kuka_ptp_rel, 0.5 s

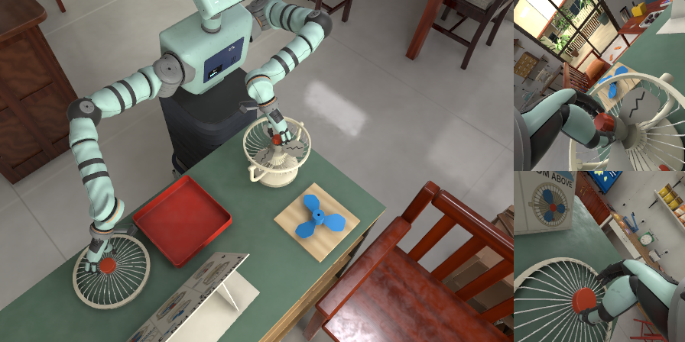R joints 79 110 -91 77 -121 65 -123, 415 -735 93, 0 0 -100, 23 -97 0, 58, tips 13 4 105, 18 75 106, 3 75 106. L joints 125 27 -86 96 107 -100 131, 491 -93 180, 0 0 -100, -100 -5 0, 35, tips 12 -16 104, 18 -63 105, 3 -64 105. Torso joints 176. Base. Camera 1000 -688 1230, -38 37 -85, 69 72 1

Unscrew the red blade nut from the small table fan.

R: PTP_REL {A1 -0.07, A2 -0.02, A3 -0.07, A4 -0.17, A5 0.23, A6 -0.21, A7 -0.08}
L: PTP_REL {A1 -21.50, A2 7.80, A3 21.01, A4 0.99, A5 -2.83, A6 21.02, A7 -79.81}
L: GRIP(35.7)
L: SET_middle({middle_x 1.0, middle_y -0.1, middle_z 0.1})
